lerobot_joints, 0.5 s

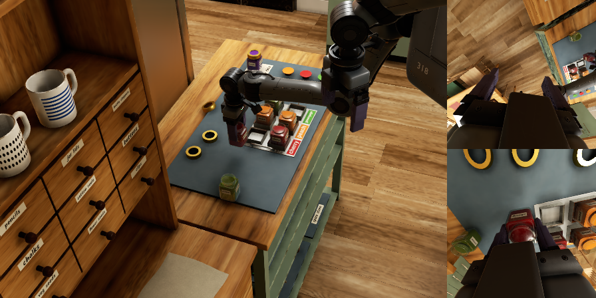R joints 7 10 52 76 2 -88 -2, 316 -615 113, 0 0 -100, -79 -61 0, 55. L joints 152 1 -115 115 -38 45 -147, 316 -54 583, 0 0 -100, 0 -100 0, 94. Torso joints 695. Base. Camera 887 691 1333, -27 -69 -67, -90 43 -8
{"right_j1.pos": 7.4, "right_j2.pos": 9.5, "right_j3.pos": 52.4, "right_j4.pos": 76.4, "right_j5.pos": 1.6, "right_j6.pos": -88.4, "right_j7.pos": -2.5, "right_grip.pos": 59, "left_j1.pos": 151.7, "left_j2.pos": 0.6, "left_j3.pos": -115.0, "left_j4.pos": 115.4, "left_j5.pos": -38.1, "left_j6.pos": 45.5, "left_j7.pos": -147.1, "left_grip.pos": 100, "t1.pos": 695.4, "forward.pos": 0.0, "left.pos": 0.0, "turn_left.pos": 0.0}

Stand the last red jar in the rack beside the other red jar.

{"right_j1.pos": 4.2, "right_j2.pos": 8.6, "right_j3.pos": 65.0, "right_j4.pos": 78.0, "right_j5.pos": -3.5, "right_j6.pos": -87.5, "right_j7.pos": -11.5, "right_grip.pos": 47, "left_j1.pos": 151.7, "left_j2.pos": 0.5, "left_j3.pos": -115.0, "left_j4.pos": 115.4, "left_j5.pos": -38.1, "left_j6.pos": 45.4, "left_j7.pos": -147.1, "left_grip.pos": 100, "t1.pos": 695.5, "forward.pos": 0.0, "left.pos": 0.0, "turn_left.pos": 0.0}
